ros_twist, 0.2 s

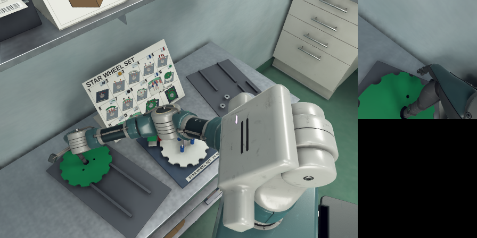R 711 -224 820, 3 -2 -100, 85 -53 4, 96, tips 16 -12 123, 24 104 125, 6 106 125, -10 40 66, -22 39 59. Base. Camera 140 189 1812, 18 -57 -80, -95 -31 1

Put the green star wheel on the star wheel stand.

twist: {linear: {x: -0.004, y: -0.008, z: -0.051}, angular: {x: 0.00, y: 0.00, z: -0.02}}
gripper: {position: 0.096}
thumb: {thumb_x: 0.000, thumb_y: 0.000, thumb_z: 0.000}
index: {index_x: 0.000, index_y: 0.000, index_z: 0.000}
middle: {middle_x: 0.000, middle_y: 0.000, middle_z: 0.000}
ring: {ring_x: 0.000, ring_y: 0.000, ring_z: 0.000}
little: {little_x: 0.000, little_y: 0.000, little_z: 0.000}
cmd_vel: {linear: {x: 0.000, y: 0.000}, angular: {z: 0.00}}
